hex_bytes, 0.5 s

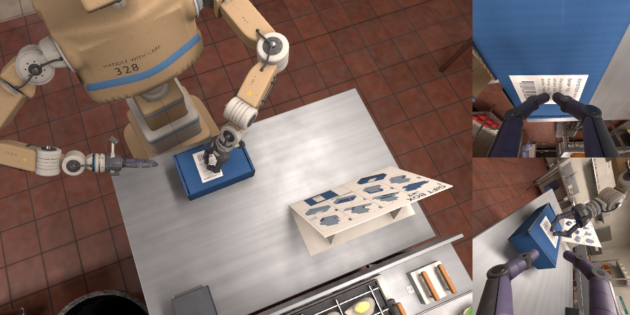R -266 1114 352, 94 33 10, 35 -85 -39, 39, tips 0 -29 146, 0 27 147. L -82 1166 366, -39 91 -16, 38 0 -93, 3, tips 0 10 145, 0 -10 146. Base. Camera 2081, 1 95 32, 100 -1 0

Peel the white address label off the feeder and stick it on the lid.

8068027FF800800800AEF8008008008008008007EF6137C4800800800F5E80081280E8007C8819800800800
